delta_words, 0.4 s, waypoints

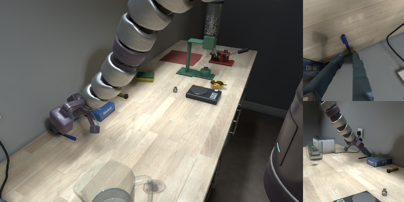R -350 503 631, -73 66 17, -43 -25 -87, 36. Camera 542, 0 53 85, 100 0 0

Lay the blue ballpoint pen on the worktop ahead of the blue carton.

R right 27 up 58 near 14 tipnear 1 ccw 1 tipright 2 open 36
